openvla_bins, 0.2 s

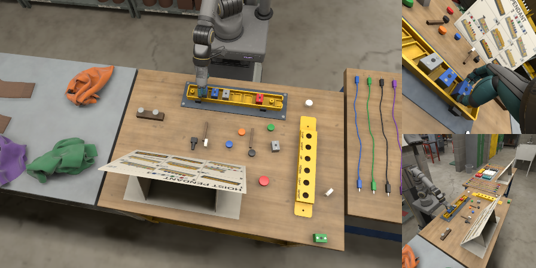R 10 -173 1133, 4 37 93, -18 92 -36, 30, tips 14 17 104, 20 60 105, 6 60 105. Base. Camera 1035, -7 -38 -92

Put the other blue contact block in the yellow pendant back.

128 130 132 128 128 128 49 128 128 128 128 128 128 128 128 128 128 128 128
